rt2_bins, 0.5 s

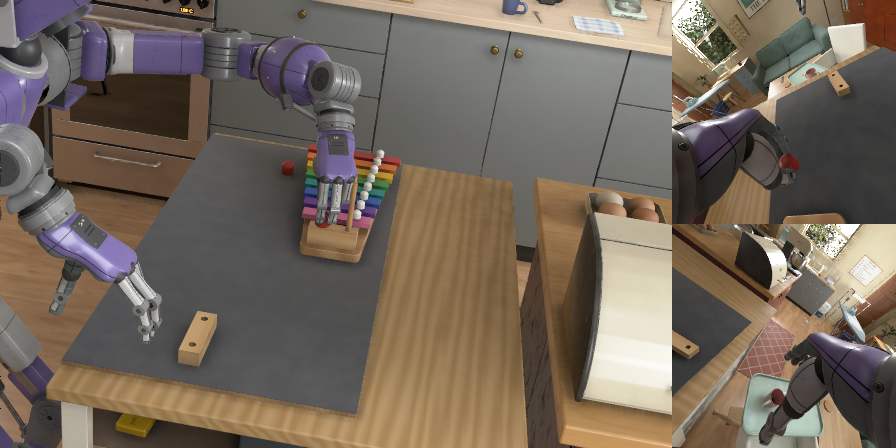R 388 -434 1097, 0 0 -100, 100 0 0, 96, tips 15 -12 123, 21 106 124, 4 106 125, -13 107 122. L 587 80 1013, 0 0 -100, -31 95 0, 20, tips 15 -29 124, 24 -64 125, 7 -65 125, -10 -41 57. Base. Camera 723 -1346 1767, -7 88 -48, 98 14 12

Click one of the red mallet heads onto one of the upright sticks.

0 128 128 128 128 128 128 0 128 128 128 128 128 128 128 128 128 128 128 128 152 182 181 128 128 128 240 128 127 129 128 128 128 128 128 128 127 126 127 128 128 128
